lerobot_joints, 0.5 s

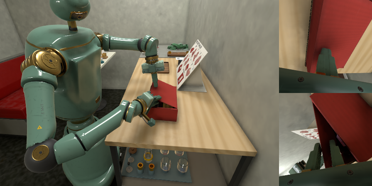R joints 42 51 -49 119 75 -23 -79, 517 -82 909, 51 82 -24, -40 -1 -91, 20. L joints 93 21 -76 104 112 -112 25, 502 19 942, 17 -17 -97, 98 -1 18, 0. Torso joints 246. Base. Camera 545 -696 1300, -16 85 -50, 99 16 -4
{"right_j1.pos": 41.6, "right_j2.pos": 50.6, "right_j3.pos": -49.4, "right_j4.pos": 118.7, "right_j5.pos": 75.4, "right_j6.pos": -23.4, "right_j7.pos": -79.4, "right_grip.pos": 19, "left_j1.pos": 92.8, "left_j2.pos": 21.0, "left_j3.pos": -75.5, "left_j4.pos": 103.7, "left_j5.pos": 112.4, "left_j6.pos": -111.7, "left_j7.pos": 24.8, "left_grip.pos": 0, "t1.pos": 246.0, "forward.pos": 0.0, "left.pos": 0.0, "turn_left.pos": 0.0}

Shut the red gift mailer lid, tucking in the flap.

{"right_j1.pos": 39.6, "right_j2.pos": 65.3, "right_j3.pos": -49.6, "right_j4.pos": 125.4, "right_j5.pos": 93.2, "right_j6.pos": -15.3, "right_j7.pos": -95.5, "right_grip.pos": 32, "left_j1.pos": 92.6, "left_j2.pos": 21.2, "left_j3.pos": -75.5, "left_j4.pos": 103.9, "left_j5.pos": 112.1, "left_j6.pos": -111.6, "left_j7.pos": 24.7, "left_grip.pos": 0, "t1.pos": 246.1, "forward.pos": 0.0, "left.pos": 0.1, "turn_left.pos": 0.0}
